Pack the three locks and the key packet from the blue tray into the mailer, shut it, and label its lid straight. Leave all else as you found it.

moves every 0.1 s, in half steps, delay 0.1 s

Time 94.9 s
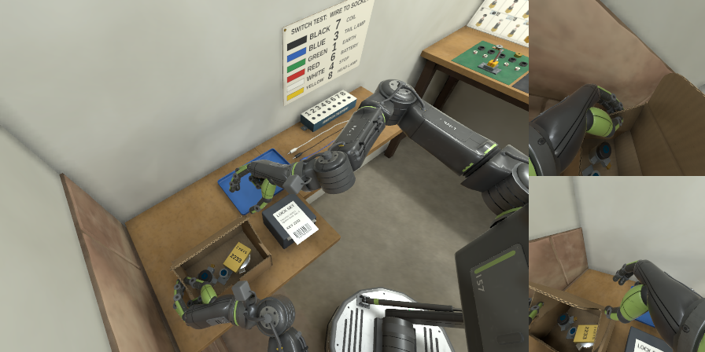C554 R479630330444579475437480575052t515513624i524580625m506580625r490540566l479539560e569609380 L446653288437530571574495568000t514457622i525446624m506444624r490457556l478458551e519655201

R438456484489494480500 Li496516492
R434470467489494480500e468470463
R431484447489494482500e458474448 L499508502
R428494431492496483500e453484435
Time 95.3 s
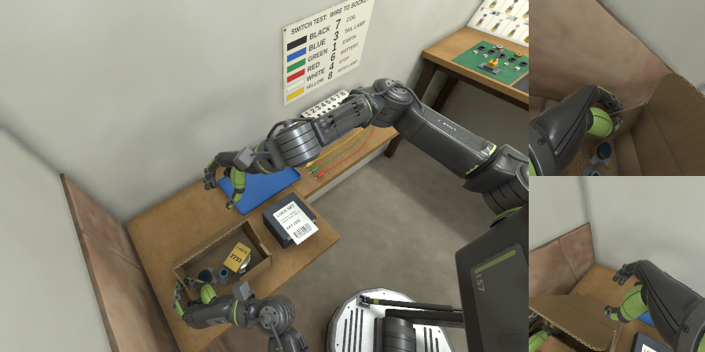C554 R469622327457584466432495573052t515513624i524580625m506580625r490540566l479539560e561602371 L446653288436530571573495568000t514457622i525446624m506444624r490457556l478458551e519654200

R426502425492496483500e450490424
R426504425492496485500
R437504437493498489500
R454506456496500493500
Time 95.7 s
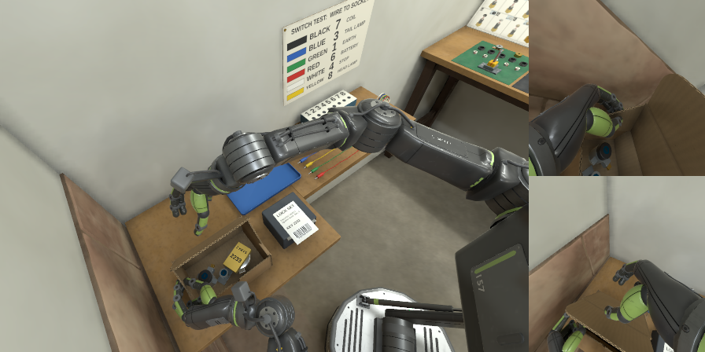C554 R454621311470586458429509570052t515513624i524580625m506580625r490540566l479539560e547599349 L446654287436530571573495568000t514457622i525446624m506444624r490457556l478458551e519654201

R471504476497500497500 Lt499477488i494517492
hold
hold
hold
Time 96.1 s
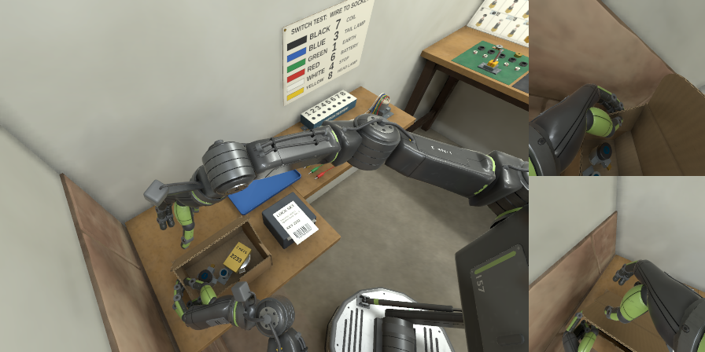C554 R449621304474586456429514569052t515513624i524580625m506580625r490540566l479539560e543598338 L446654287436530571573495568000t514457622i526447624m506444624r490457556l478458551e519654201

Li493517491m500507497
R496506491
R503514481
R509518477502500500500
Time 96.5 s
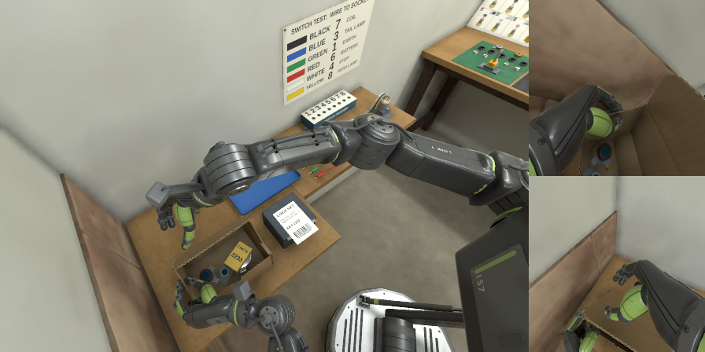C554 R449622303473586456429514569052t515513624i524580625m506580625r490540566l479539560e543599338 L446653288437530571574495567000t513457622i522446624m507444624r490457556l478458551e519654201

R509516479504500499500
R505512486 Lt500488495i499509496m500504499
Lt501500500i501500500m500501500
R493504498 Lt500502500i500498500m500498500
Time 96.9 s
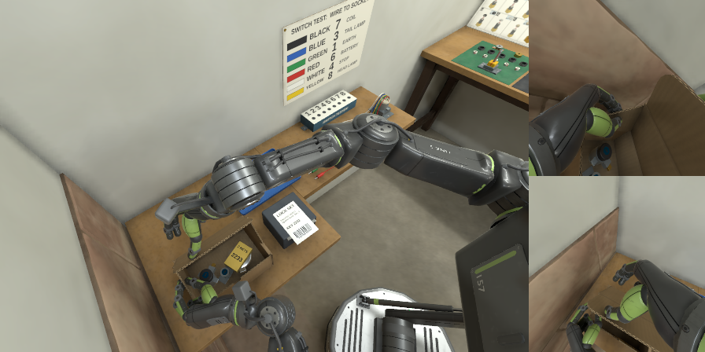C554 R452624300473587458429512570051t515514624i524580625m506580625r490540566l479539560e544600340 L446654288437530571574495567000t512457622i522446624m507444625r490457556l478458551e519654201

Rt500499500 Lt500503500i500497500m500497500
hold
hold
R495502497 L494506493496500499500i499500500
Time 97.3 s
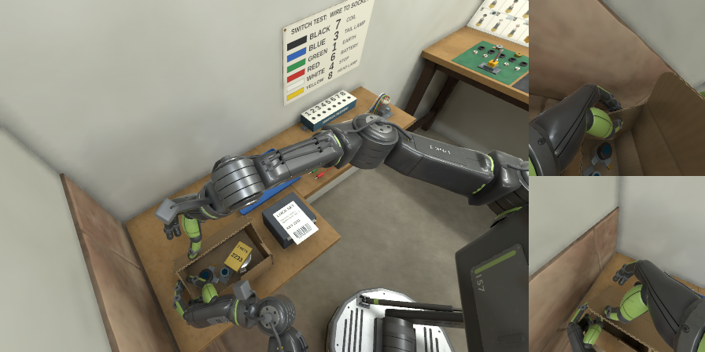C554 R452625300474587457429513570051t515514624i524580625m506580625r490540566l479539560e544600340 L446654288437530572574495567004t513461622i523442624m507441625r490457556l478458551e519655201

Rt500499500 L489512482491502496500
L490520478486502495500t500502500i500501500r500501502l500501501
Rt499498500 L497526478486500495500t500501500i501500500r500502502l500501502
L500526484489500497500t500499500r500501502
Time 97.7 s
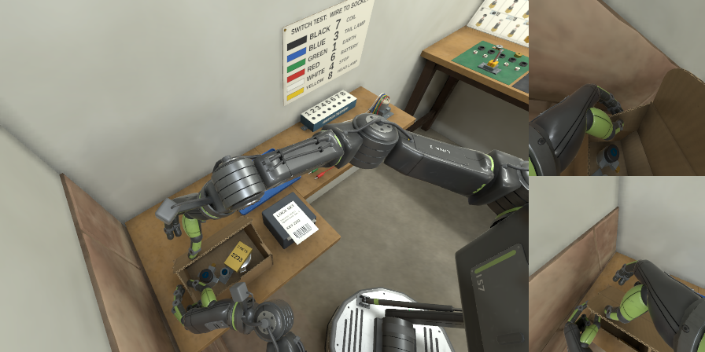C554 R452625300473587457429513570051t515514624i524580625m506580625r490540566l479539560e544600340 L446657285439537570575498566008t513465623i522443624m507441625r490457557l478459551e519654199

hold
Rt499498501 Lt500496499
Lt501502501i501501501m499505500r500502508l501502507
hold
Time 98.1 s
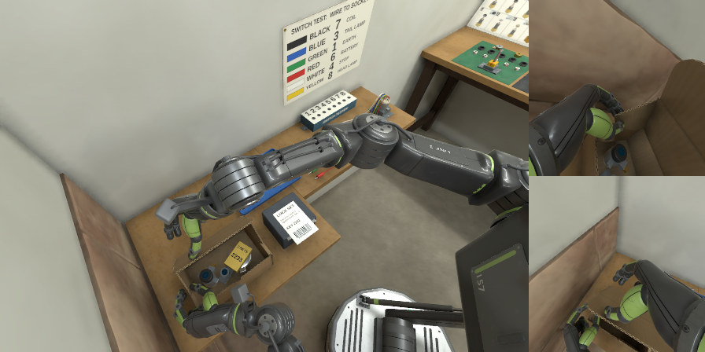C554 R452625300473587457429513570052t515513625i524580625m506580625r490540566l479539560e544600340 L446659284439540569575500566010t514466623i523443624m507441625r490458558l478459553e520654197

Rt500498500 Lt501502501i501502501m499505500r500501506
Li500504500m500505500
Li500505500m500504500
Lt500498500m500501500
